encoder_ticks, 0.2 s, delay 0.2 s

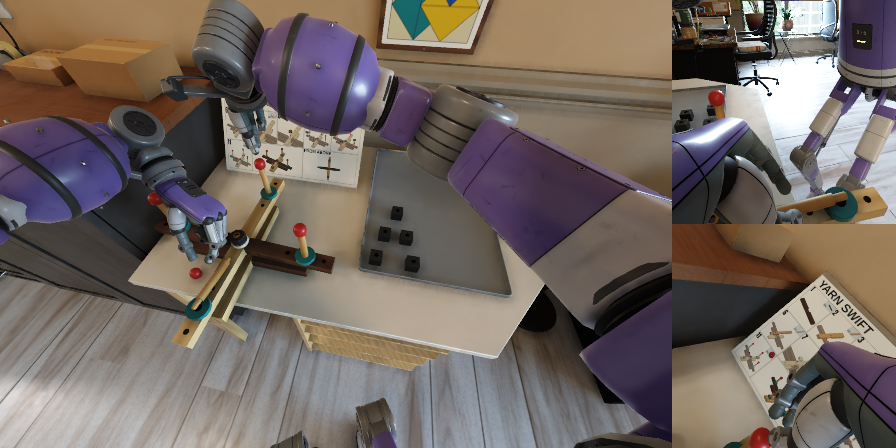R joints 111 15 -69 82 -137 87 -121, 645 3 209, 0 0 -100, 100 0 0, 6, tips 15 37 124, 24 58 125, 6 57 125, -10 40 66. L joints 111 28 -89 62 125 -104 -71, 463 139 126, -47 25 -85, 48 88 0, 8, tips 16 -30 123, 17 -62 123, 6 -44 73, -10 -40 65. Torso joints 328. Base. Head -18 53. Camera 184 -24 500, 58 -19 -79, -32 -95 0
3306,2219,1264,2978,486,3035,668,6,15,37,124,24,58,125,6,57,125,-10,40,66,3313,2367,1032,2757,3467,864,1242,8,16,-30,123,17,-62,123,6,-44,73,-10,-40,65,328,0,0,2048,1838,2646

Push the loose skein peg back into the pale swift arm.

3306,2219,1264,2978,486,3035,668,6,15,36,124,24,58,125,6,57,126,-10,40,66,3306,2277,1001,2660,3469,783,1229,18,15,-23,125,15,-70,125,6,-43,74,-10,-41,66,328,0,0,2048,1838,2646
